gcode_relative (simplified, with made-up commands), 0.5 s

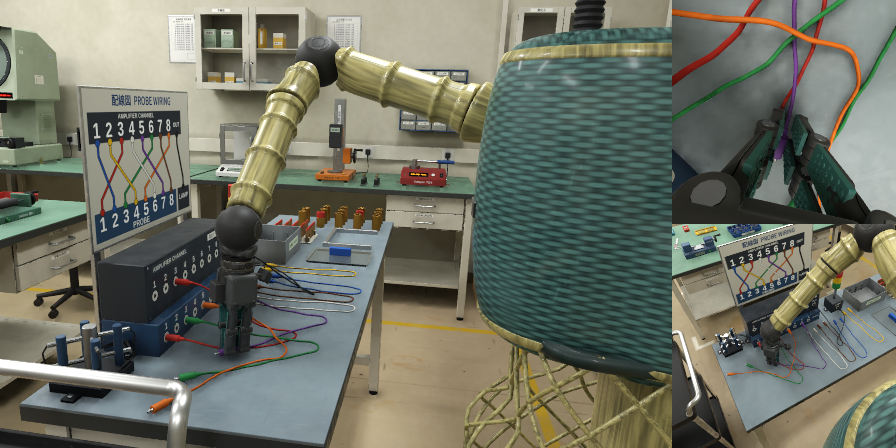R 636 46 26, 3 4 -100, -70 72 1, 11. Base. Camera 256 945 492, 19 -95 -22, -98 -21 3

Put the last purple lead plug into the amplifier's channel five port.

G91 G1 X3.9 Y-4.6 Z104.1 A-0.5 B-0.1 C-10.5 S0.4
